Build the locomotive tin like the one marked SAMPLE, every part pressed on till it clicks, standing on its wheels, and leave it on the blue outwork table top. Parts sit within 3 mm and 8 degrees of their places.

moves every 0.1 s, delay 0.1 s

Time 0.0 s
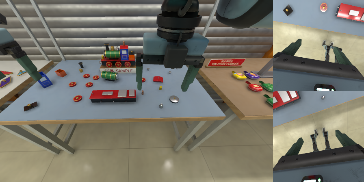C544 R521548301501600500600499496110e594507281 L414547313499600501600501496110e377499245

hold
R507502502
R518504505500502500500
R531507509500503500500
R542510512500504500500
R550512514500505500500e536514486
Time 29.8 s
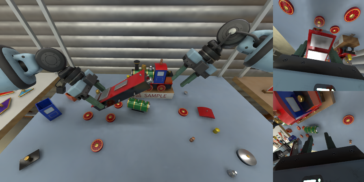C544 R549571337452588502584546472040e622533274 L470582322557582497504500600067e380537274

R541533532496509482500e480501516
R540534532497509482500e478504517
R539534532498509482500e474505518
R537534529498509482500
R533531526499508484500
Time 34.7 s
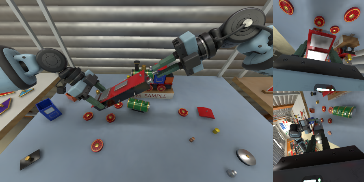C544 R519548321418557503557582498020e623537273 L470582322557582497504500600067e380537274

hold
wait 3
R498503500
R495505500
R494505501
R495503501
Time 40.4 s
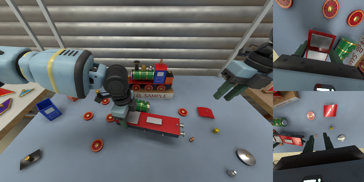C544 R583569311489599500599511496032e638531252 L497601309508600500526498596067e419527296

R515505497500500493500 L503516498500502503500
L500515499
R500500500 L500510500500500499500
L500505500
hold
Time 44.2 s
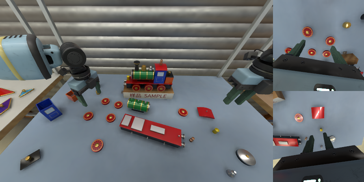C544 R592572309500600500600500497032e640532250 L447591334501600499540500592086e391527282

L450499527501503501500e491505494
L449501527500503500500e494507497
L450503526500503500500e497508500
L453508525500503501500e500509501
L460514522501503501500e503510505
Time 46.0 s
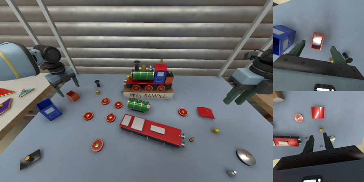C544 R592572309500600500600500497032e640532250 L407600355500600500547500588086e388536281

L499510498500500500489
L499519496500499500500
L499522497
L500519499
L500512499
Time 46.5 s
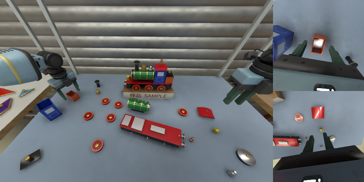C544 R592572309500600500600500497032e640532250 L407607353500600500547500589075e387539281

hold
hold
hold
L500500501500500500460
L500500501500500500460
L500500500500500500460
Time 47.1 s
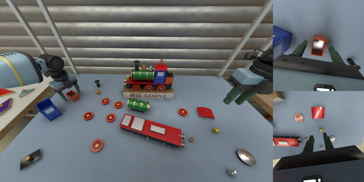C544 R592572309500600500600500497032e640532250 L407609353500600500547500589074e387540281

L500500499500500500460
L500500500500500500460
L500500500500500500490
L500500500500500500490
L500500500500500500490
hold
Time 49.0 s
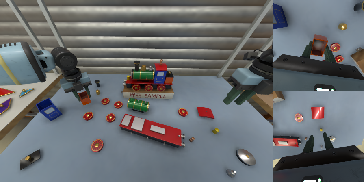C544 R592572309500600500600500497032e640532250 L438597337500600500584500554039e388531280

L547492475499522500500
L547492475500522499500e520492512
L548492474500523499500e524490513
L548492474499523500500e527492514
L549494474499523500500e530495515
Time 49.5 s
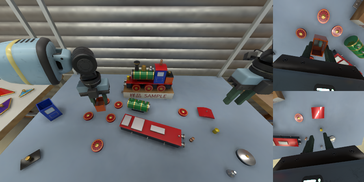C544 R592573310500600500600500497032e640532250 L464592324500600500599500514039e398527287

L548495475500522500500e532494514
L546497476500521499500e534495513
L540501479500519499500
L525509487500512500500
L510515495500505500500
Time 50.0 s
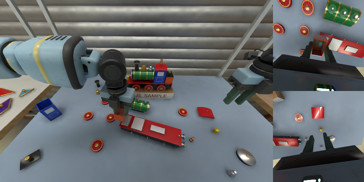C544 R592572309500600500600500497032e640532250 L489590310500600500596500473039e415524294

L502511499
hold
L499500500
hold
hold
hold
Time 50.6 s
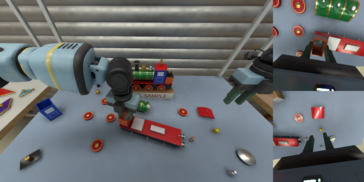C544 R592572309500600500600500497032e640532250 L492594309500600500595500469039e418527295

hold
L501501500500499499500
L502502501
L502503501
L501504500
L500504500
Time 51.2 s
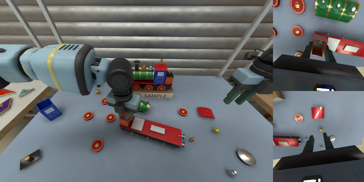C544 R592572309500600500600500497032e640532250 L493595309501600500595499470039e418527296

L500504500
L500504500
L500504500
hold
hold
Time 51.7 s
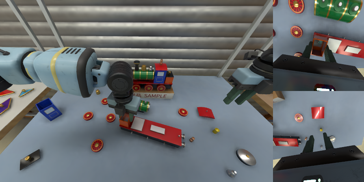C544 R592572309500600500600500497032e640532250 L493597309501600500595500470039e418529296

hold
L500502500
L500505500
L500507500
L500510500
L500512500
L500515500
L500517500
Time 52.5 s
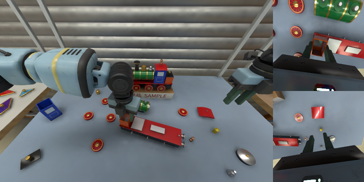C543 R592572310500600500600500497032e640532250 L493598310501600501595500470039e418529297

L500519500
L500519501500500499500
L500518501
L500512500
L500506500e501499500
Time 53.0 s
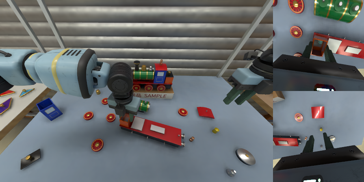C543 R592572310500600500600500497032e640532251 L493598310501600501595499470039e418530297

L500502500
L500498500
hold
hold
hold
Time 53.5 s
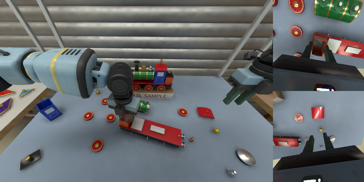C544 R592573310500600500600500497032e640532250 L493598309501600501595500470039e418529296

hold
hold
L500500500500500500515
L500502500
hold
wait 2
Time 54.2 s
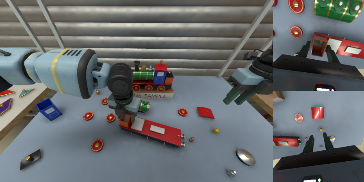C544 R592573310500600500600500497032e640532250 L493598309501600501595500470054e418529296

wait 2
R501510497500500500504 L500489500
R502522492 L497477499
R503535487 L481475495500503500500
R503543485 L462480490499508500500
R502547486 L450483487499510500500e451492476
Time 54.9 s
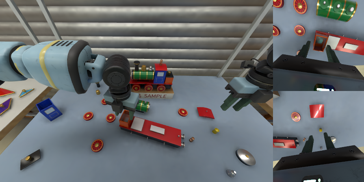C544 R592581306500600500600500496036e642535247 L489591308501600501595500468054e414526294

R501544488 L446486485500510500500
R501535492e503508495 L444487484500510501500
R501524497 L444487485499511501500
R500512500 L444488485499511501500
R500504500 L443489485499511501500
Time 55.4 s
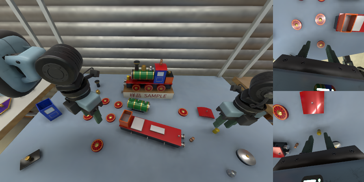C544 R593602301500600500600500497036e644542243 L460582300501600501587500450054e387525277

L443489485499510501500
L444489485500510501500e464512449
R500500500 L443489484500511500500
L443489484499511500500
L446490486499510501500
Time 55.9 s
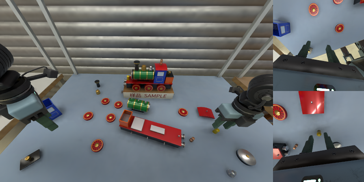C544 R593603301500600500600500497036e644542242 L429576292501600501575500434054e365532250

L449491487500509501500
L460493490500508501500
L472495493499506501500
L485497497
hold
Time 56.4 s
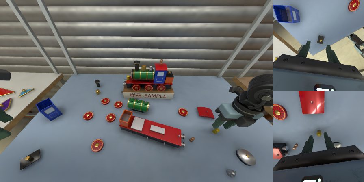C544 R593603301500600500600500497036e644542243 L406572285501600500564500423054e358542230

L499500500
hold
hold
hold
R501509499
R501518497
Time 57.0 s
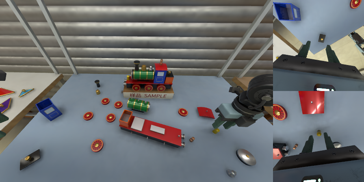C544 R593603301500600501600500497036e644542243 L404572285500600500564500423054e358542229

R501521497
R501517499
R500510500
hold
hold
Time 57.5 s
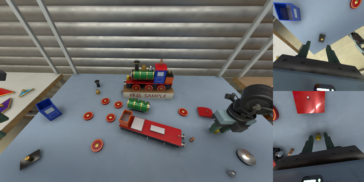C544 R593612300500600500600500496036e644545242 L404572285500600500564500423054e358542229

hold
hold
R500500500500500500464
hold
hold
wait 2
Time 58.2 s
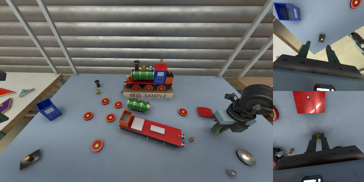C544 R593611300500600500600500496016e644545242 L404572285500600500564500423054e358542229

hold
R496490499500501500500
R489480498500502500500
R474475496500505500500 L500500500
R459476493499507500500e489488524
R450478491499508500500e484486532
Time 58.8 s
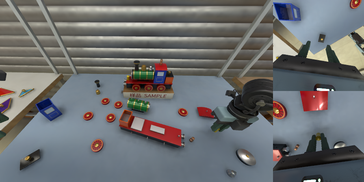C544 R588604299500600501600500492016e643543245 L404572285500600500564500423054e358542229

R446480490500509500500e480487535
R446483490500509500500e475487537
R445484490500509501500e471486538
R447488490499508501500e468488537
R453493491500507501500e468489532
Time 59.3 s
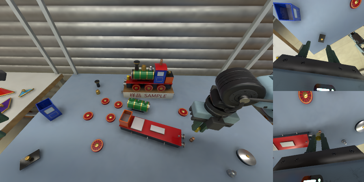C544 R559594294501600500597499476016e631535264 L404572285500600500564500423054e358542229

R471506495500505501500
R488515498
R497512499
hold
hold
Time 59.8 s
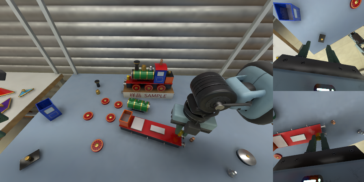C544 R545596291500600500595500469016e621534274 L404572285500600500564500423054e358542229

hold
hold
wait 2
R501502500
R502504499
R502505499
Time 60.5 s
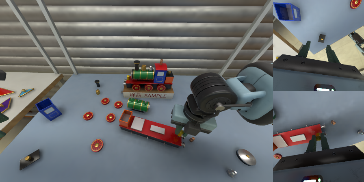C544 R546597291500600500595500470016e622535274 L404572285500600500564500423054e358542229

R501504499
R500504500
R500504500
R500504500
R500505500
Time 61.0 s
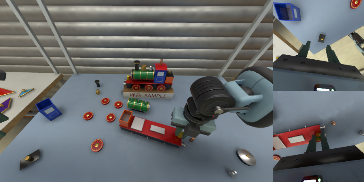C544 R546599291500600500595500470016e622536274 L404572285500600500564500423054e358542229

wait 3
R500502500
R500504500
R500506500
R500509500
R500511500
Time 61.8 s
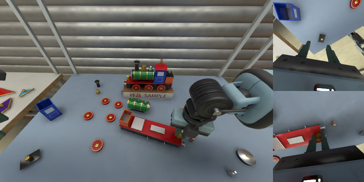C544 R546600291500600500595500470016e622537274 L404572285500600500564500423054e358542230

R501512500
R501514500
R501516500
hold
hold
R500510500
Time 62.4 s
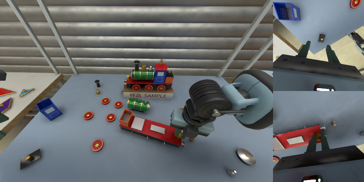C543 R546601291500600501595501470016e622537275 L405572285500600500564500423054e358542230

R500505500
R500501500
R500498500
R500497500
hold
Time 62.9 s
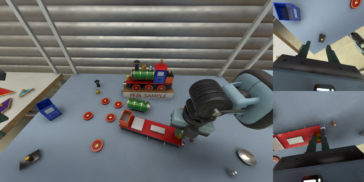C544 R546600290500600500595500470016e622537274 L404572284500600500564500423054e358542229

hold
hold
hold
R500502500500500500516
R500504500
hold
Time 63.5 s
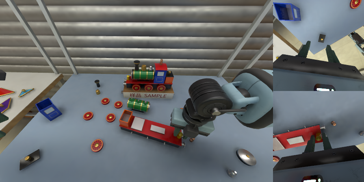C544 R546600291500600500595500470025e622537274 L404572285500600500564500423054e358542229

hold
hold
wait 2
R500488500 L500510496500500500478
R504476499e504485494 L499522490
R520473496e519485480 L498534485
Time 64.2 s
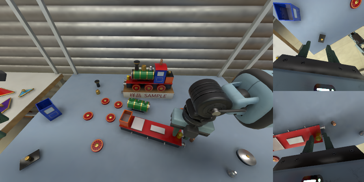C544 R546599290500600500595500470032e622537274 L405573284500600500564500423047e358542228

R538475491 L499541482
R550478488 L500544482
R554480487 L500543485
R555480487 L500535491
R556481487 L500525496
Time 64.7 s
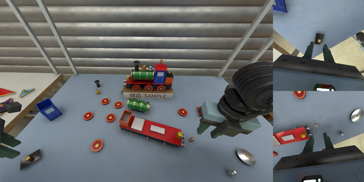C544 R566586286500600500595500470032e638534255 L404596276500600500564500423032e357549216

R556483487500499500500 L500512500
R557483488
R556483488 L500500500
R551485488
R540489490
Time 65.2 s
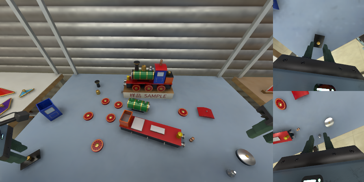C544 R597576280499600500596501470032e649541224 L404602275500600500564500423032e357549215

R528492494
R515496498
R505499500
hold
hold
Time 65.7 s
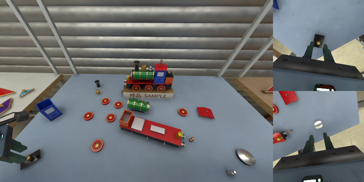C544 R610573276500600500596500471032e650543214 L404602275500600500564500423032e357549214

hold
L499510499
L498519498
L498522498e500505495
L499519499
L499511500
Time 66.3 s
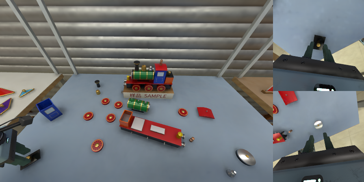C544 R610573276500600500596500470032e650543215 L403609274500600499564500423032e357550213

hold
hold
hold
L500500500500500500468
hold
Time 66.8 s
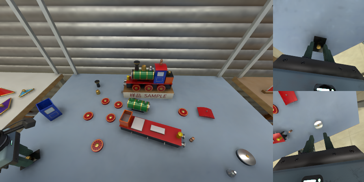C544 R610572276500600500596500470032e650543215 L403611274500600500564500423029e357550213

hold
hold
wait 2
L505491501500499500500
L511482504500498500500
L525479510500495500500
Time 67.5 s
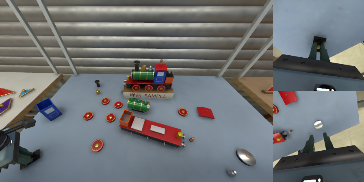C544 R610572276500600500596500470032e650543215 L404610274500600500564500423012e357550214

L539480516500493500500
L547482519500492500500
L549484519500491500500
L550485519500491500500
L550485519500491500500e527479562
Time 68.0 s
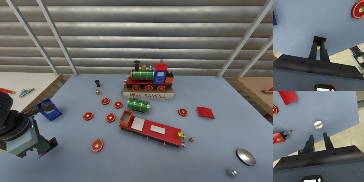C544 R610572276500600500596500470032e650543215 L422600281499600500572500431012e361542241

L551485520500491499500e533478558
L551486520500491499500e537479553
L551487520500491500500e541480549
L550487520500491500500
L550487520501491500500
